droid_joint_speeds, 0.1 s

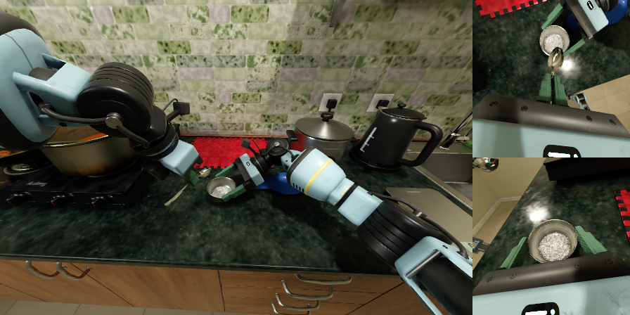R joints 100 12 -66 58 -58 74 -73, 575 62 45, -30 84 -46, 95 32 -3, 91. L joints 166 36 -119 119 -73 59 44, 480 118 164, 31 -18 -93, -51 -86 0, 5. Torso joints 359. Camera 219 4 416, 81 3 -58, 4 -100 0

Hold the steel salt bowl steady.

[0.12, -0.03, -0.02, -0.08, 0.13, 0.13, 0.52, 0.23, 0.00, 0.00, 0.00, 0.00, 0.00, 0.00, 0.00, 0.96, 0.000]
